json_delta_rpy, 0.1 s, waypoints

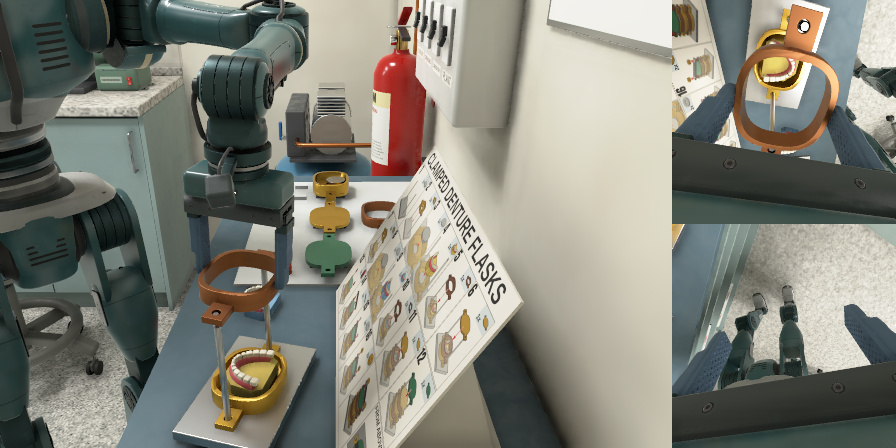R 378 -176 1225, 0 0 -100, 0 -100 0, 110. L 556 114 1032, -3 -4 -100, -82 -57 5, 88. Base. Camera 1038 -150 1347, -69 58 -43, 65 76 0

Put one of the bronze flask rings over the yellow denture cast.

{"right": {"position": {"x": -0.3, "y": -0.2, "z": -0.5}}, "left": {"position": {"x": 0.4, "y": 0.5, "z": -11.9}, "rotation": {"roll": -0.5, "pitch": 0.3, "yaw": 0.5}, "grip": 0.71}}
